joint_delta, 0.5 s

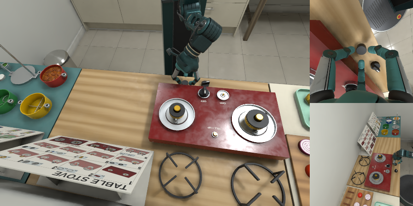R joints -4 -10 124 -39 -101 -114, 328 -50 44, 0 1 -100, -28 96 0, 39, tips 0 -28 152, 24 14 152, -24 14 152. Torso joints 770. Base. Camera 789 -173 654, -50 -4 -87, 7 99 -8

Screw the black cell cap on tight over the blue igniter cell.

R500490450506547539487t500507498i491495497m509495497 B500500500
